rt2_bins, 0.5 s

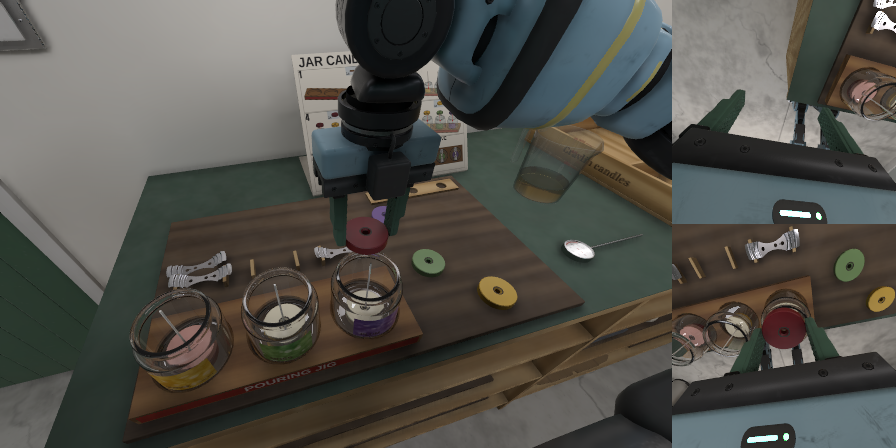R 438 -125 171, 0 0 -100, 0 -100 0, 55. L 405 303 192, 0 1 -100, -1 -100 -1, 98. Base. Head -16 42. Camera 212 -23 403, 71 -20 -68, -28 -96 0

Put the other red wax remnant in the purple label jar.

0 109 129 117 128 128 128 158 128 128 128 128 128 128 27 128 128 128 128 128
